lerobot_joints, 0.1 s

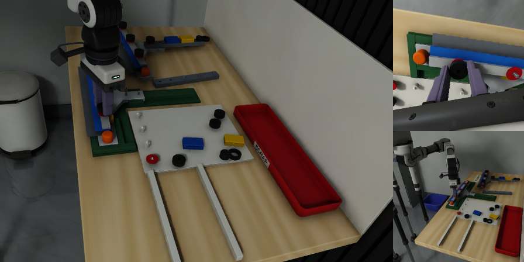R joints -77 93 96 138 93 84 96, 556 45 59, -1 0 -100, -39 92 0, 29. Torso joints 636. Base. Camera 512 -601 536, 31 71 -64, 95 -29 15
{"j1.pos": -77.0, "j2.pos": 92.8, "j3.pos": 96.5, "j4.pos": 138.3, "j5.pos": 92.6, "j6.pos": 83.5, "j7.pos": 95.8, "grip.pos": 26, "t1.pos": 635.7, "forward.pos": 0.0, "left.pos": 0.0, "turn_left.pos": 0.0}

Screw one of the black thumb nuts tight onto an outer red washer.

{"j1.pos": -77.4, "j2.pos": 93.5, "j3.pos": 97.1, "j4.pos": 138.4, "j5.pos": 92.4, "j6.pos": 81.7, "j7.pos": 126.2, "grip.pos": 18, "t1.pos": 635.7, "forward.pos": -0.2, "left.pos": 0.1, "turn_left.pos": 0.0}
